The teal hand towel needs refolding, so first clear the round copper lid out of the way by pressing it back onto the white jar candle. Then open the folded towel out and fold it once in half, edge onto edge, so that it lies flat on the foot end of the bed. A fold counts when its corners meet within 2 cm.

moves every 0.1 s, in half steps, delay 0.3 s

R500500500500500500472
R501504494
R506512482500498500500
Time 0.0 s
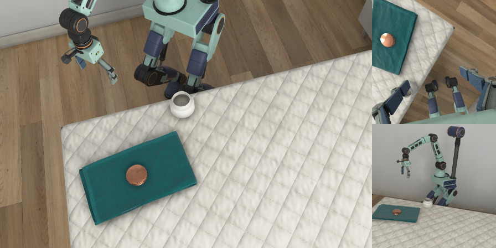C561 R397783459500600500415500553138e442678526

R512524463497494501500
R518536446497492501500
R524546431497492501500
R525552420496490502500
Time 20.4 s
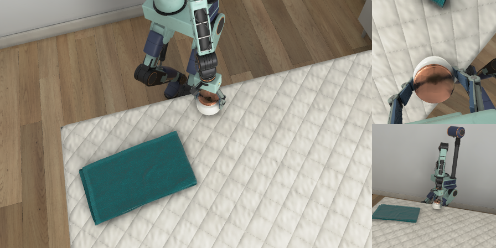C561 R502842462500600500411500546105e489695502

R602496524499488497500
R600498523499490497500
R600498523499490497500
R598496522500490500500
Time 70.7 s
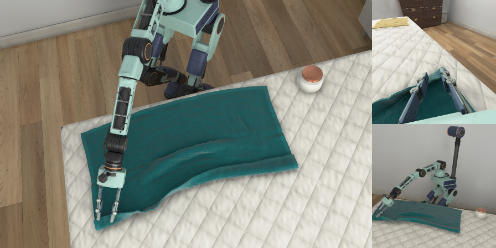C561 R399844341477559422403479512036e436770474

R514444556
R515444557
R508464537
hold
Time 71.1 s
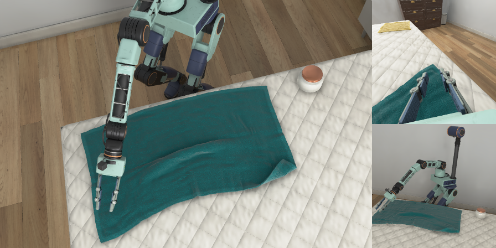C561 R402831349478558422403479512036e438745474

hold
hold
hold
hold
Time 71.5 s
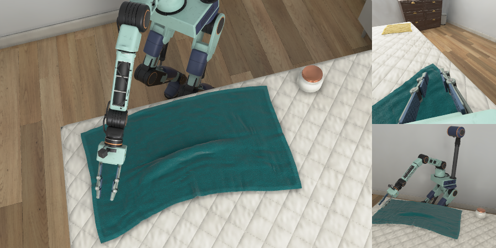C561 R403824356478559422403479512036e441730477

R501500498
hold
R501500498
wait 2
R499500502502500501540
R498502511504500500540
R495504525507498500540
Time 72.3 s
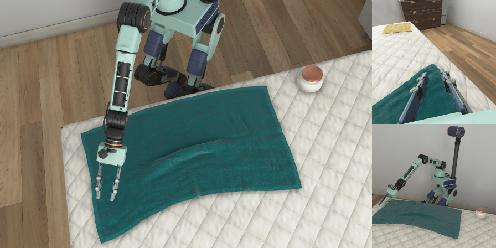C561 R404824355478559422403479512036e441731477

R489508547515494497540
R484510567523490497540
R481510581527488497540
R480512590532488497540
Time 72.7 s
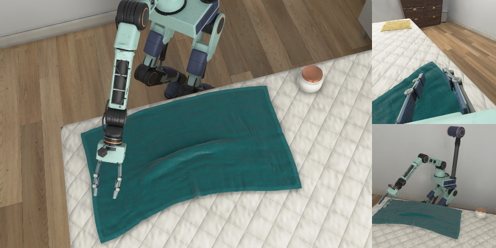C561 R403825359479562425403479510063e440729478

R478512594532488497540
R480512595533486496500
R481514593534486497500
R478512594534488497500e447490543
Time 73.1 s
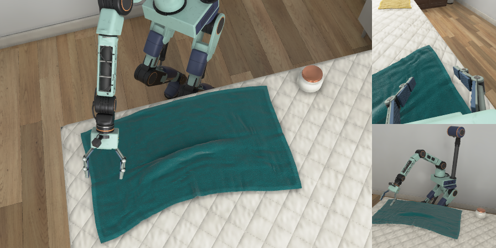C561 R398827377485577438402479498119e426720487

R480512595533488496500e454494540
R476514597533488496500
R479514596534486497500
R480512595534486497500
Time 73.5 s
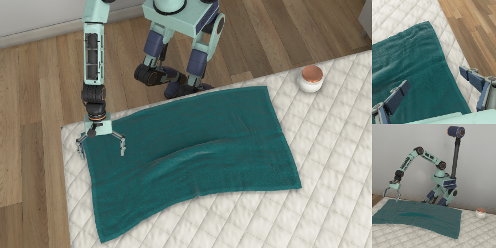C561 R394830398492590457403483484138e414716497

R478514594533488496500
R478520594533488496500
R482538587532490497500
R484556572526492499500
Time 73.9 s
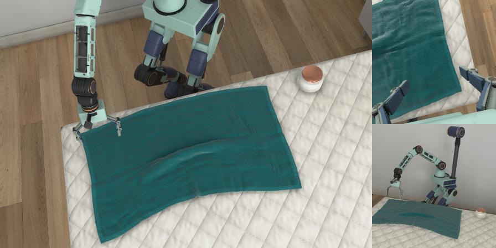C561 R390832416496597476405489472138e408714503

R491568543517494498500
R494574518
R502562501
R500546500
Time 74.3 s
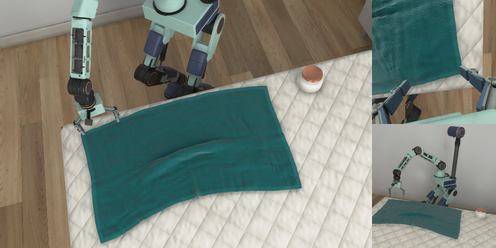C561 R385842436499600499407499463138e405717504

R498532499
R500526500
hold
R502506501
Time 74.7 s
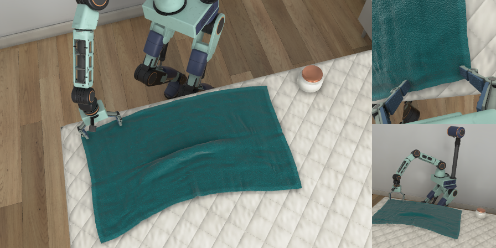C561 R385853436500600501407500463138e403726501

R500508500
hold
hold
R500506507500504500500
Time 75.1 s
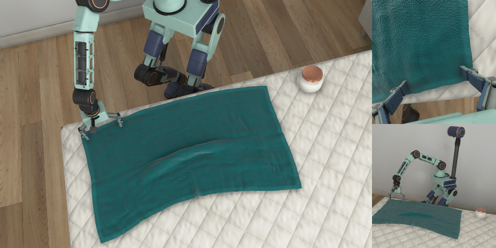C561 R385856436500600500407500463138e403728500

R498506515500508500500
R495508525500510500500
R493508533500512500500
R493506535500514500500
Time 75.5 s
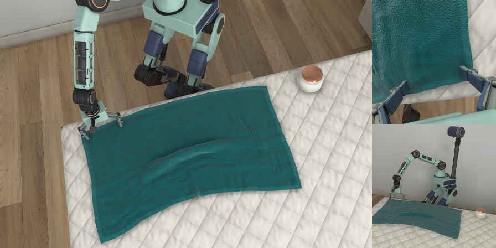C561 R385856437500600500407500464138e403727500

R493506535503514499500
R495506529503512499500
R495506525501508498500
R496506519501506498500
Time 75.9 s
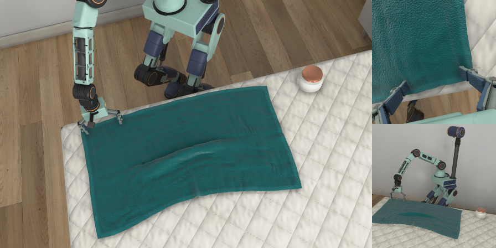C561 R384856442499600499404499473138e402724502

hold
hold
R499494506
R500478504
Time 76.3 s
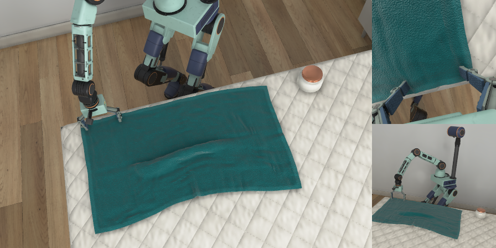C561 R383856445500600499403500478138e402722504

R505448499500500500500
R516428488498500499500
R540440467494500499500
R564464445492500498500
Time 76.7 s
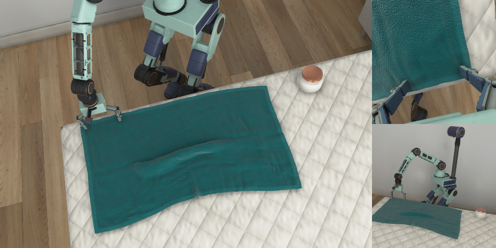C561 R383853446500600500402500478138e402721505

R578484434490500497500e525494480
R580492430488500497500e525500477
R580496433488500497500
R583496432489500496500
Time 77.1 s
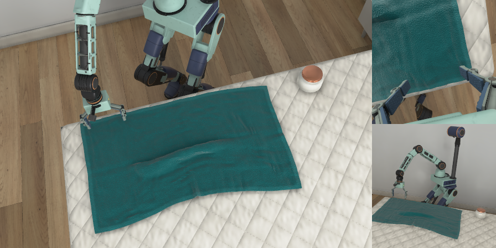C561 R394841437501600495403500478138e407713506

R581496431489500496500
R581496431488500497500
R583496432488500497500
R581494431488500497500
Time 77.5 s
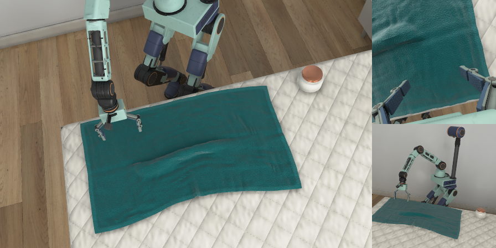C561 R411840422503599486402500478138e414713499

R581496431486500496500
R581496431486500496500
R580496433488500497500
R580494433488500497500
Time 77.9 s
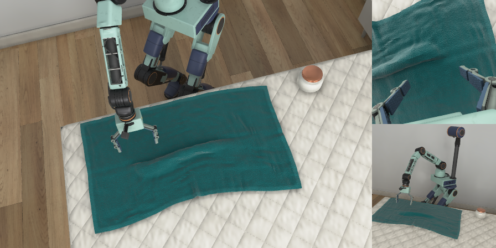C561 R429839407505597477402500478138e423715492

R581494431488498497500
R581496431486498496500
R581498431486500496500
R579498432488500497500
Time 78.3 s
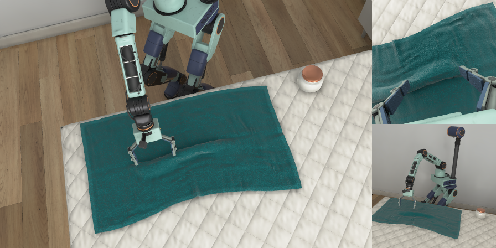C561 R447838392507595469402500478138e433719485

R575512430488500497500
R568530431490500497500
R544550440494500499500
R523564453496500500500
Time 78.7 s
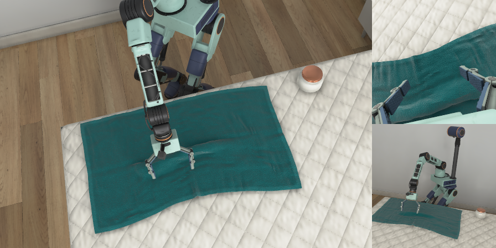C561 R465838377509591460403500478138e443725479

R510562471
R503548488
R498534496
R498528499
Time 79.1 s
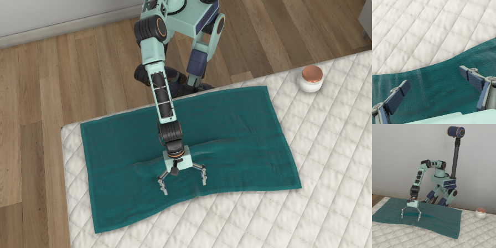C561 R474848366510590458402500478138e452743472

R500516500
hold
hold
R503514490
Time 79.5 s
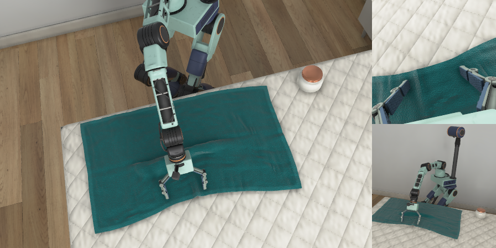C561 R474855364510589456402500478138e454750471

R505514480
R509512473
R509510468
R509508468
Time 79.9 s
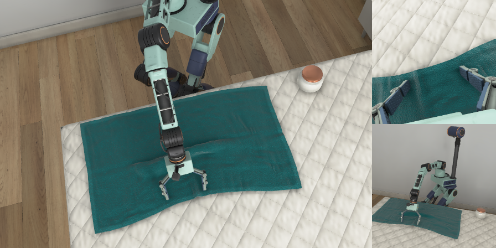C561 R474855363510590457402500478138e454752471

R507506476
R503506488
hold
hold
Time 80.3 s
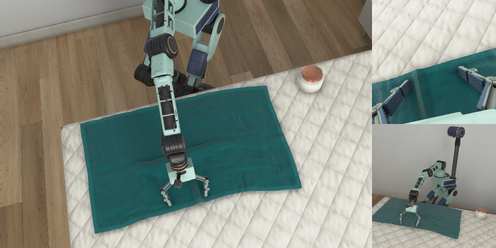C561 R476855357510590457402500478138e460765470

hold
hold
R499492502
R499476506
R498446515
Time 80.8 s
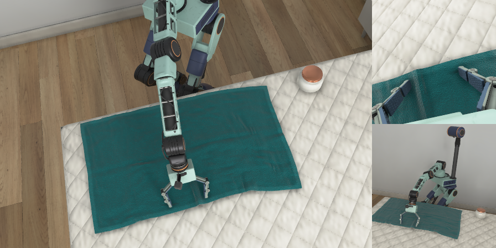C561 R476855356510590457402500478138e462770471

R504424525502500501460
R520428549504498500460e477380512
R532456556506498501500e488406516
R520482533e499456509
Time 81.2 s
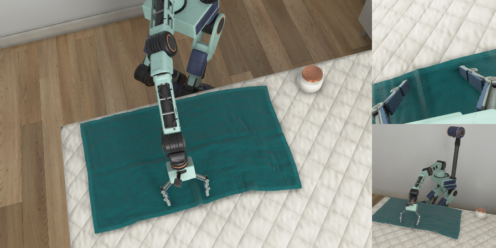C561 R476850357510590457402500478138e458758470

hold
R500504500503500499460
R500502500501500498460
R500500500500500500460
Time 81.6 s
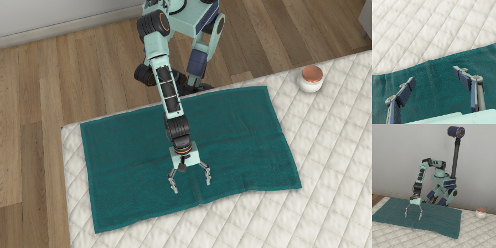C561 R481839366509590458403499477104e456738473

R499500502500500500465
R500500500
hold
hold
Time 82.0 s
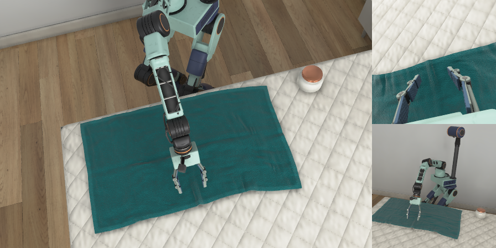C561 R480839366510591459403500477075e456739472

R507500511
R516498523502500501500
R530496540506498501500
R543496557508498502500
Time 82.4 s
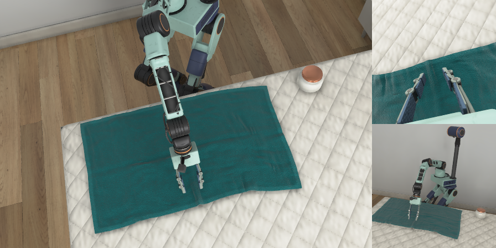C561 R480839366510591459403500477053e455739472

R553496572508500502500
R561494579508498502500
R560496581510498503500
R560496581512498503500
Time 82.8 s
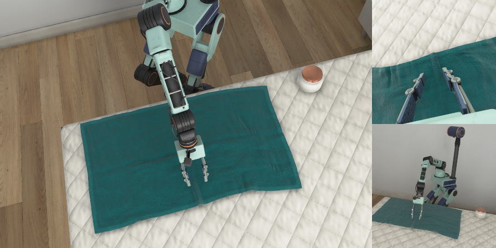C561 R487839374509592462403500477053e458731475

R561494582511498502500
R560494583510498503500
R562494584510498503500
R561496582512498503500
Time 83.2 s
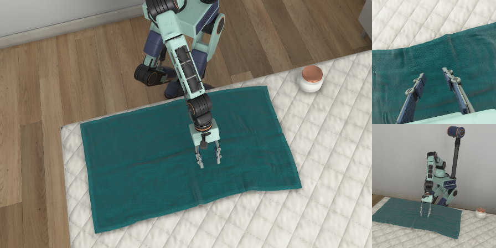C561 R500837392508594468403500475053e466719479

R560496581512498503500
R561494582511498502500
R560494581510498503500e531478522
R561494582510498503500
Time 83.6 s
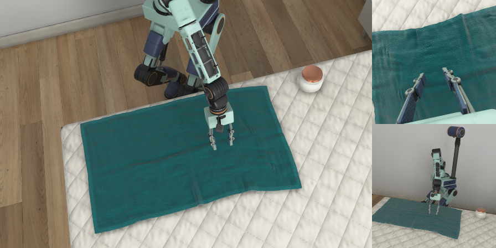C561 R512836408507596473403500474053e475710485

R560496581511498502500
R562494580511498502500
R560496581510498503500
R561496582510498503500
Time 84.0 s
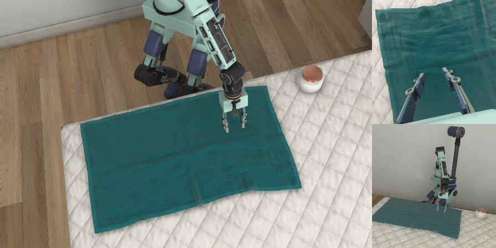C561 R525835426505598481404499473053e483705491

R561494582511498502500
R561494582511498502500
R561494582510498503500
R560494581510498503500
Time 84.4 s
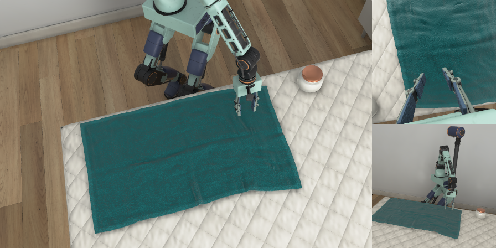C561 R540834446503599488404499471053e492702496

R556496574509498501500
R548496565509500501500
R535498548506500501500
R522498529
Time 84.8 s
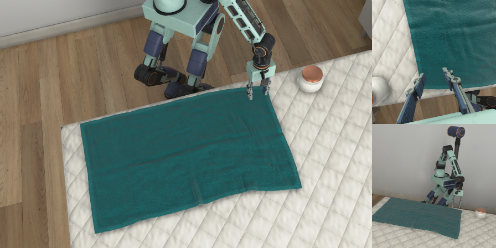C561 R551833462501600494405499470053e499701502

R509498512503500499500
R502500504
hold
hold
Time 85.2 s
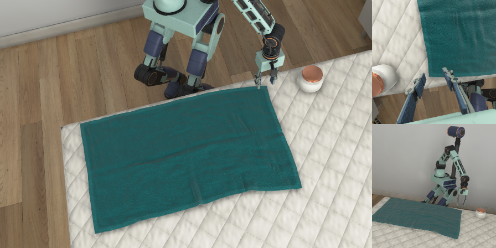C561 R561832475500600499405500470053e504701505

R502508501499502502500
R503520502500506504500
R507536504499514506500
R509550505498522508500
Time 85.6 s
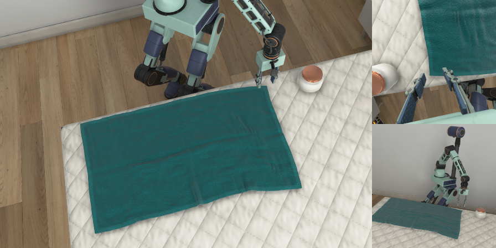C561 R561832476500600500405500470053e504701504

R509554508497522510500
R509552505498518508500
R505542503500512504500
R503534502499506502500
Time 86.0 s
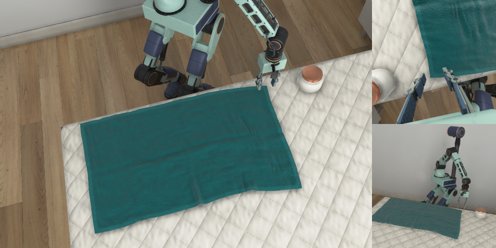C561 R563839476496600500402496479053e510707504

R502528501
R500522500
R500512500500500500500
hold
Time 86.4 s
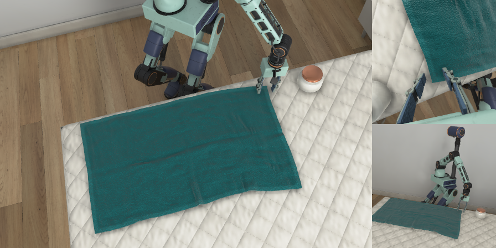C561 R564849477491600499401491489053e517714504

R497510498
hold
hold
R497506498
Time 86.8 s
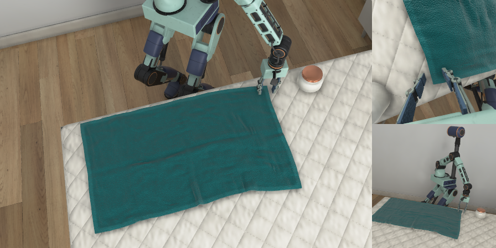C561 R565851477492600499401492489053e518715504

R495504497501500503489
R492504498
R488504497499500502479
R481506496
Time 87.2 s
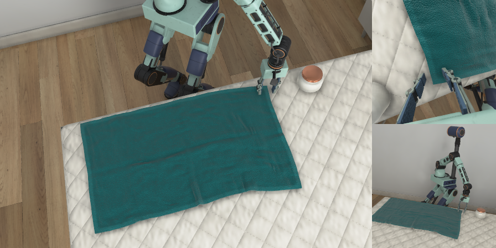C561 R565851477492600499401492489053e518715504

R482506499501500503483
R482506499
R483506497499500502490
R485506498499500502490
